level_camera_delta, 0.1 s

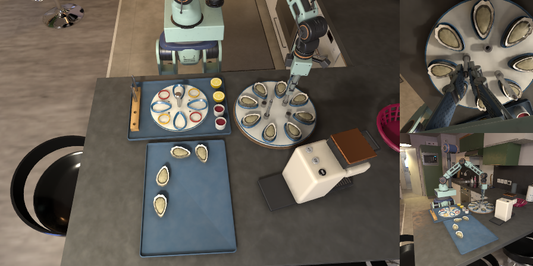R 350 852 751, 1 100 0, -15 1 -99, 11. Base. Camera 973, -1 84 54, 100 1 0

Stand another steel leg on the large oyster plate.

R500508500500500500489 B500500500
